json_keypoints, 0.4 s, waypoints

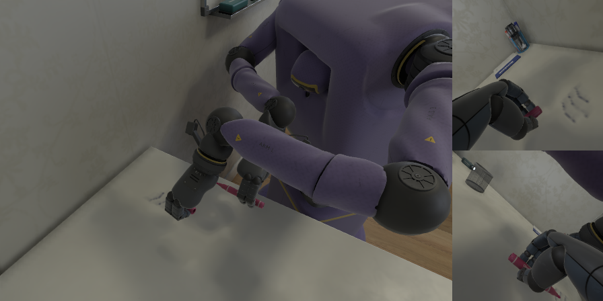R 458 259 812, 21 19 -96, 70 66 28, 8, tips 17 26 105, 26 50 106, 7 50 106. L 596 244 812, -3 -13 -99, -80 -59 10, 8, tips 18 -28 105, 26 -51 106, 7 -51 106. Camera 631 593 1295, -23 -70 -68, -96 28 4
{"right": {"points": [432.5, 236.4, 926.9, 448.5, 249.6, 807.9, 467.9, 268.0, 815.8], "thumb": [16.6, 26.5, 105.0], "index": [26.3, 49.9, 106.3], "middle": [7.2, 50.0, 106.3]}, "left": {"points": [599.7, 259.9, 931.0, 585.2, 236.4, 813.4, 607.3, 252.6, 810.7], "thumb": [17.6, -28.3, 105.2], "index": [26.3, -51.4, 106.1], "middle": [7.2, -51.5, 106.1]}}

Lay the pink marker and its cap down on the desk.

{"right": {"points": [440.7, 243.5, 897.4, 450.4, 253.4, 777.7, 464.3, 267.3, 781.7], "thumb": [21.0, 60.0, 88.0], "index": [26.3, 26.9, 92.2], "middle": [7.2, 36.9, 100.2]}, "left": {"points": [602.5, 277.6, 901.0, 598.5, 262.7, 781.5, 614.6, 274.6, 781.2], "thumb": [22.8, -61.4, 88.2], "index": [26.3, -28.8, 93.2], "middle": [7.2, -38.9, 100.2]}}
